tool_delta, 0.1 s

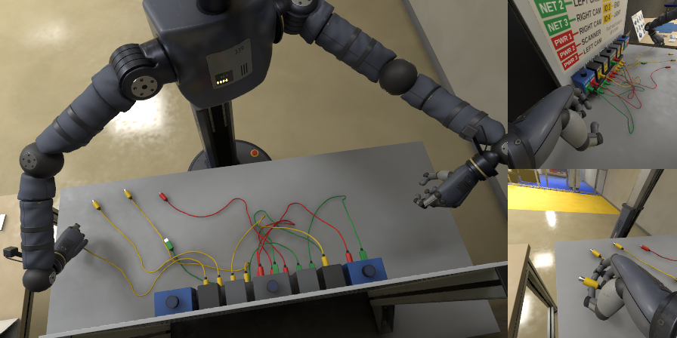R -594 1062 222, -38 91 19, 46 0 89, 4, tips 18 34 105, 19 59 108, 7 45 63, -10 42 56, -22 42 52. L 443 811 301, -41 88 23, 49 0 87, 16, tips 17 -25 106, 17 -69 107, 7 -44 74, -10 -40 66, -22 -40 59. Base. Camera 1108, 1 91 41, 100 -1 0

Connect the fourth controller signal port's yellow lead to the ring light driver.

R485507479501500499497t500503498i501494497m500500500r500501499l501500500 L500501500500500500501t500500500i500500500m500500500r500500500l500500499
